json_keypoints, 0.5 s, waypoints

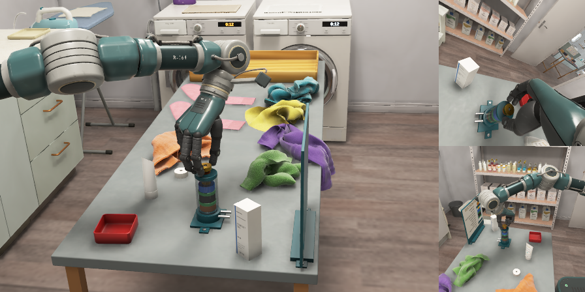R 609 -99 131, -1 0 -100, -63 -78 1, 32, tips 15 23 125, 24 70 125, 7 71 126, -10 40 66, -21 39 59. Base. Camera 654 -1123 629, -1 91 -41, 100 -1 -5
{"arm": {"points": [610.6, -98.9, 250.9, 625.7, -78.9, 130.7, 593.1, -119.6, 131.1], "thumb": [15.3, 23.3, 124.6], "index": [23.7, 70.3, 125.4], "middle": [6.7, 70.6, 125.7], "ring": [-9.9, 40.0, 66.0], "little": [-20.9, 39.3, 59.3]}, "base": [0.0, 0.0, 0.000]}

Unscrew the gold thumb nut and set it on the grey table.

{"arm": {"points": [611.1, -98.9, 253.0, 629.9, -81.3, 132.9, 590.9, -116.2, 133.1], "thumb": [15.3, 22.8, 124.6], "index": [23.4, 70.3, 125.6], "ring": [-10.0, 39.9, 66.2], "little": [-21.4, 39.3, 58.7]}, "base": [-0.9, 0.0, 0.000]}
